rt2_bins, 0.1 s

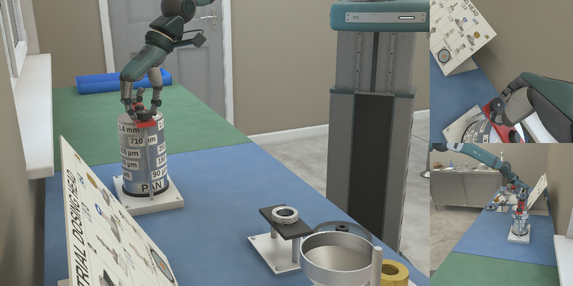R 748 -353 227, 0 0 -100, 88 -47 0, 18, tips 15 24 124, 15 70 125, 6 44 75. Base. Camera 1553 210 494, -85 -42 -33, -43 90 -4

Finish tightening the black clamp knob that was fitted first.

0 128 128 128 128 128 128 250 128 123 128 128 131 128 128 128 127 128 128 128
